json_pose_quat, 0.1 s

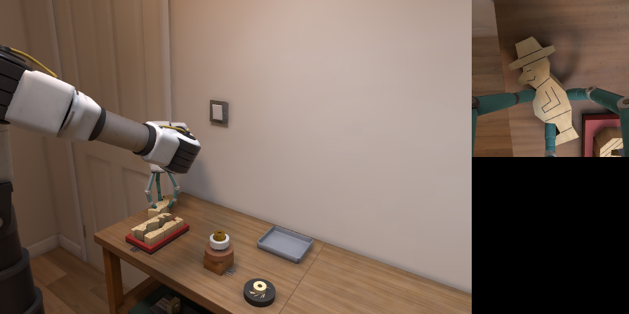R 527 96 838, 0 0 -100, -39 -92 0, 45, tips 0 -28 199, 25 15 199, -25 14 199. Base. Camera -67 -821 1394, 70 64 -31, 68 -73 4
{"arm": {"position": [0.527, 0.096, 0.838], "rotation": [0.000, 0.980, -0.197, 0.000], "gripper": 0.045, "thumb": [0.000, -0.028, 0.199], "index": [0.025, 0.015, 0.199], "middle": [-0.025, 0.014, 0.199]}, "base": [0.000, 0.000, 0.000]}

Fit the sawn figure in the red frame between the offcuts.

{"arm": {"position": [0.527, 0.097, 0.838], "gripper": 0.030, "thumb": [0.000, -0.011, 0.194], "index": [0.002, 0.001, 0.191], "middle": [0.000, 0.000, 0.191]}}
